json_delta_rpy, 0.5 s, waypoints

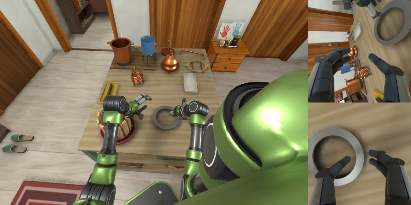R 408 -425 825, 25 -24 -94, -69 -72 0, 43, tips 0 -30 146, 12 29 147, -12 30 146. L 515 -251 972, 22 -88 -42, -7 42 -91, 43, tips 0 30 146, 12 -30 147, -12 -29 147. Base. Head -32 53. Camera 96 -41 1594, 51 -32 -80, -53 -85 0

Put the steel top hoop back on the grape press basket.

{"right": {"position": {"x": 0.2, "y": 0.1, "z": 0.0}, "index": {"index_x": 0.0, "index_y": -0.3, "index_z": -0.1}, "middle": {"middle_x": 0.0, "middle_y": 0.2, "middle_z": 0.0}}, "left": {"position": {"x": 11.1, "y": -36.4, "z": -81.8}, "rotation": {"roll": 17.0, "pitch": 37.0, "yaw": 57.6}, "thumb": {"thumb_x": 0.0, "thumb_y": 0.1, "thumb_z": 0.0}, "index": {"index_x": 0.0, "index_y": -0.1, "index_z": -0.1}, "middle": {"middle_x": 0.0, "middle_y": -0.6, "middle_z": -0.1}}, "base": {"forward": 0.2, "left": 0.0, "turn_left": 0.0}}
